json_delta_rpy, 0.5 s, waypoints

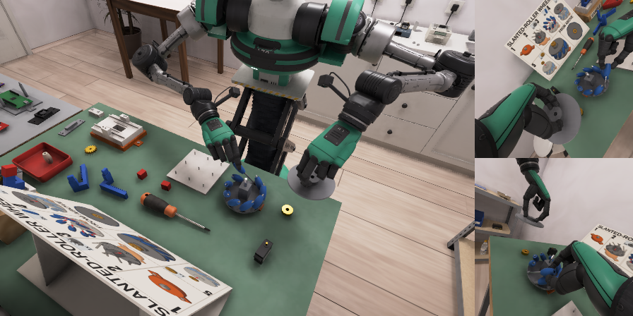R 472 71 900, 19 51 -84, 65 58 50, 5, tips 15 32 124, 16 59 125, 7 45 62, -10 43 56, -22 42 51. L 488 265 970, 0 0 -100, -90 44 0, 26, tips 15 -26 124, 24 -66 125, 6 -68 125, -11 -43 56, -22 -42 51. Base. Camera 935 265 1408, -66 -28 -69, -42 91 4

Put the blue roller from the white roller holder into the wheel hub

{"right": {"position": {"x": -1.2, "y": 9.3, "z": -9.6}, "grip": 0.00, "thumb": {"thumb_x": 0.9, "thumb_y": 11.5, "thumb_z": -3.4}, "index": {"index_x": 1.7, "index_y": -12.0, "index_z": -4.1}, "middle": {"middle_x": 0.0, "middle_y": 0.0, "middle_z": -0.1}, "ring": {"ring_x": -0.1, "ring_y": 0.2, "ring_z": -0.4}, "little": {"little_x": 0.4, "little_y": 0.0, "little_z": 0.1}}, "left": {"position": {"x": 0.1, "y": 0.1, "z": 0.2}, "grip": 0.12, "thumb": {"thumb_x": 1.2, "thumb_y": -18.3, "thumb_z": -5.1}, "index": {"index_x": -0.9, "index_y": 9.1, "index_z": -2.1}, "middle": {"middle_x": -0.3, "middle_y": 9.1, "middle_z": -3.2}, "ring": {"ring_x": 0.2, "ring_y": 0.1, "ring_z": 0.0}, "little": {"little_x": 0.6, "little_y": 0.7, "little_z": 0.3}}}
